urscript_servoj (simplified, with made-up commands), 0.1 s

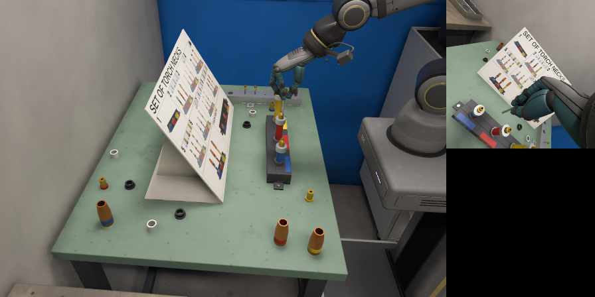R joints 23 -19 27 128 8 32 1, 423 48 220, 0 -1 -100, 100 -1 0, 1, tips 12 31 105, 19 43 106, 5 47 106. Torso joints 568. Base. Camera 514 737 627, 6 -76 -64, -100 -7 0
servoj([0.3973, -0.3289, 0.4632, 2.2331, 0.1416, 0.5626, 0.0108])
rq_move(252)
set_thumb([0.012, 0.031, 0.105])
set_index([0.019, 0.043, 0.106])
set_middle([0.005, 0.047, 0.106])
set_torso([0.568])
set_base([0.000, 0.000, 0.0000])

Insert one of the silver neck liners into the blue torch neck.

servoj([0.4228, -0.3115, 0.5998, 2.2663, 0.0837, 0.5012, 0.1646])
rq_move(254)
set_thumb([0.013, 0.034, 0.104])
set_index([0.019, 0.045, 0.105])
set_middle([0.005, 0.045, 0.105])
set_base([0.000, 0.000, 0.0001])
